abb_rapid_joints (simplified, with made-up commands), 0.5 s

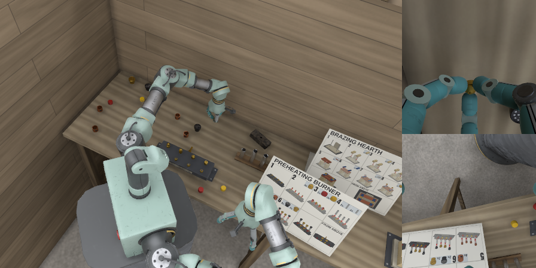R joints 103 41 -69 128 -114 135 133, 343 -169 1159, 0 0 -100, 0 100 0, 142, tips 0 -82 147, 71 41 147, -71 41 147. L joints 99 57 -122 75 -103 78 -113, 533 482 909, 3 4 -100, -29 -96 -5, 8, tips 0 14 146, 10 -5 146, -11 -5 146. Torso joints 404. Base. Camera -31 -441 2232, 28 52 -81, 93 -35 10
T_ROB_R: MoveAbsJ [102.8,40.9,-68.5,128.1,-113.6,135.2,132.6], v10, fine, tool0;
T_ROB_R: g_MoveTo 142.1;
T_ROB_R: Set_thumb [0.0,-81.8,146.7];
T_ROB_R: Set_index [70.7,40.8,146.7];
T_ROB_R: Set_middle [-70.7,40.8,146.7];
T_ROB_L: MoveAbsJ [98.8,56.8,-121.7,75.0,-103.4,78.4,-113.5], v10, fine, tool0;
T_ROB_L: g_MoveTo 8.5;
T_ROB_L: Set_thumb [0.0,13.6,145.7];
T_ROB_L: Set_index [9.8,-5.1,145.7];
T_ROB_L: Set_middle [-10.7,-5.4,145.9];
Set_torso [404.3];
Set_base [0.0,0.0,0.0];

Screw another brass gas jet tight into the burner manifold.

T_ROB_R: MoveAbsJ [103.0,40.9,-68.6,127.9,-113.6,135.3,132.5], v10, fine, tool0;
T_ROB_L: MoveAbsJ [103.7,59.4,-121.5,93.8,-108.8,83.1,-56.4], v200, fine, tool0;
T_ROB_L: g_MoveTo 0.0;
T_ROB_L: Set_thumb [0.0,7.6,142.8];
T_ROB_L: Set_index [0.1,-0.2,140.6];
T_ROB_L: Set_middle [-1.9,0.3,140.9];
Set_torso [403.2];
Set_base [-0.1,0.1,0.0];
